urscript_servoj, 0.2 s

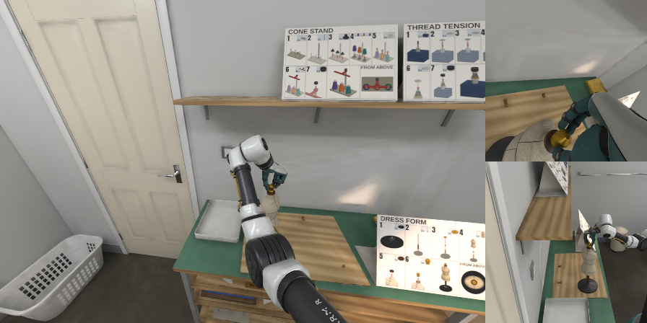R joints 61 -11 64 -43 -108 55, 614 -228 400, 0 1 -100, 40 -92 -1, 24, tips 15 27 124, 23 66 125, 6 66 125, -10 40 58, -22 41 52. Torso joints 456. Base. Camera 85 -18 789, 88 -15 -44, -17 -99 0
servoj([1.0637, -0.1949, 1.1203, -0.7554, -1.8877, 0.9623])
rq_move(192)
set_thumb([0.015, 0.027, 0.124])
set_index([0.023, 0.066, 0.125])
set_middle([0.006, 0.066, 0.125])
set_ring([-0.010, 0.040, 0.058])
set_little([-0.022, 0.041, 0.052])
set_torso([0.456])
set_base([0.000, 0.000, 0.0000])

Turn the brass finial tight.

servoj([0.9707, -0.1492, 1.3785, -0.5200, -1.8033, 0.4980])
rq_move(189)
set_middle([0.006, 0.067, 0.125])
set_ring([-0.010, 0.041, 0.057])
set_base([0.000, 0.000, -0.0001])
